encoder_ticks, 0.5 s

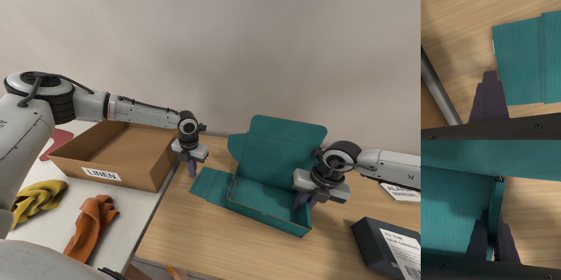R joints 98 34 -116 93 -84 69 -122, 488 -176 17, 0 0 -100, -3 -100 0, 9. L joints 105 41 -123 96 99 -66 48, 483 236 26, 0 0 -100, -4 -100 0, 0. Torso joints 309. Base. Camera 151 31 511, 74 28 -61, 36 -93 0
3165,2432,731,3103,1095,2828,659,9,3238,2517,647,3142,3174,1298,2591,0,309,0,0,2048

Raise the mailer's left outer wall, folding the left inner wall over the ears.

3164,2431,730,3102,1094,2827,660,9,3216,2501,649,3128,3164,1311,2599,0,309,0,0,2048
